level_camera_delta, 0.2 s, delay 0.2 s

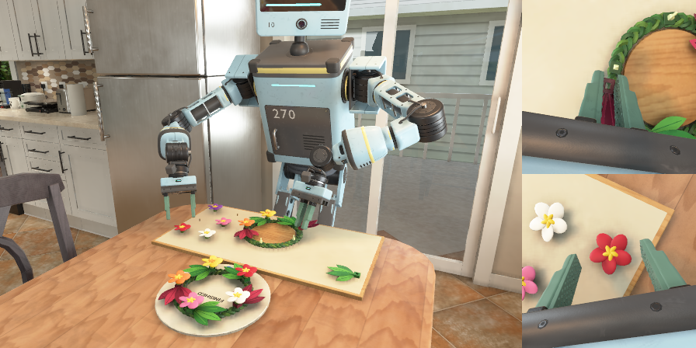R -260 463 1068, 11 86 -50, -98 0 -21, 67. L 118 462 990, -32 88 -35, -72 1 69, 14. Base. Camera 1264, 0 29 96, 100 1 0

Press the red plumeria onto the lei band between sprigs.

R502519493 L484500492500501500499 B500500500
